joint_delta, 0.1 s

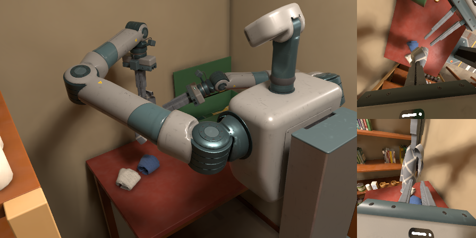R joints 67 39 -73 118 -122 33 18, 617 48 331, 38 85 -37, 91 -41 0, 27. L joints 106 29 -86 91 -79 101 3, 637 144 426, 4 4 -100, -86 -50 -5, 2. Torso joints 794. Base. Camera -446 639 980, 74 -45 -50, -56 -83 -7

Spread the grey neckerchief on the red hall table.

R496458492464475500508496 L499500500501500499501504 T501 B500500500
